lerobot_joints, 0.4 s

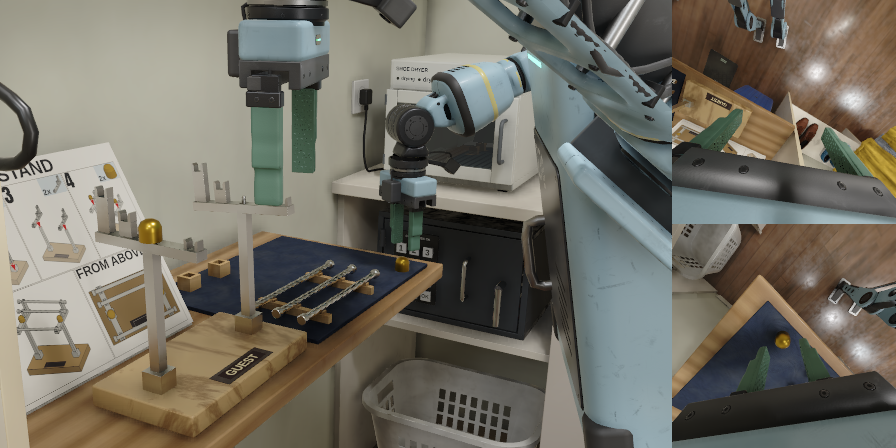R joints 74 97 -88 119 80 -67 -16, 274 -498 66, -1 0 -100, -65 76 1, 42. L joints 140 51 -105 127 -61 88 -108, 322 206 334, 0 0 -100, 0 100 0, 110. Torso joints 503. Base. Camera 181 787 462, 16 -95 -28, -98 -17 2
{"right_j1.pos": 73.5, "right_j2.pos": 96.9, "right_j3.pos": -87.8, "right_j4.pos": 118.9, "right_j5.pos": 80.5, "right_j6.pos": -66.9, "right_j7.pos": -16.4, "right_grip.pos": 38, "left_j1.pos": 140.2, "left_j2.pos": 50.7, "left_j3.pos": -105.4, "left_j4.pos": 126.8, "left_j5.pos": -61.4, "left_j6.pos": 88.3, "left_j7.pos": -107.5, "left_grip.pos": 100, "t1.pos": 503.1, "forward.pos": 0.0, "left.pos": 0.0, "turn_left.pos": 0.0}

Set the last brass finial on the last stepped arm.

{"right_j1.pos": 73.0, "right_j2.pos": 96.3, "right_j3.pos": -88.2, "right_j4.pos": 118.4, "right_j5.pos": 79.9, "right_j6.pos": -66.1, "right_j7.pos": -16.0, "right_grip.pos": 38, "left_j1.pos": 140.2, "left_j2.pos": 50.6, "left_j3.pos": -105.4, "left_j4.pos": 126.8, "left_j5.pos": -61.4, "left_j6.pos": 88.3, "left_j7.pos": -107.5, "left_grip.pos": 100, "t1.pos": 503.1, "forward.pos": 0.0, "left.pos": 0.0, "turn_left.pos": 0.0}
